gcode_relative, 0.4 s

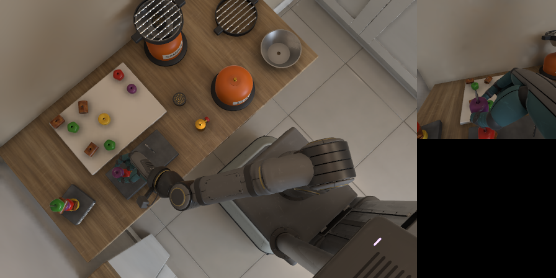R 383 367 152, 36 71 -60, 90 -45 0, 14, tips 12 19 105, 13 53 105, 5 38 53. Base. Camera 182 243 1084, 12 -11 -99, -66 -75 0

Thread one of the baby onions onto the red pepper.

G91 G1 X0.0 Y-0.3 Z-34.6 A0.0 B0.0 C0.0 S0.1
